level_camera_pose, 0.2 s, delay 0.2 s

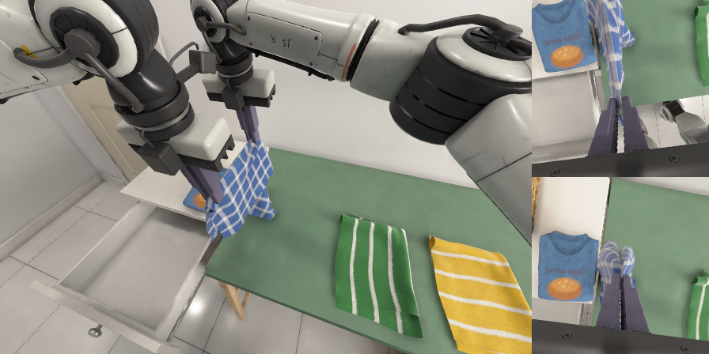R -33 277 422, 12 96 25, 95 -4 -32, 3. L -97 276 230, 9 98 17, 94 -3 -33, 8. Base. Head 0 45. Camera 1338, 0 71 71, 100 0 0
R492569356512596525595496468003 L476569308509598517594497467008 B500500500 E500500

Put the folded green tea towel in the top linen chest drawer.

R498581354507597524595501468005 L482581306504599515595501468006
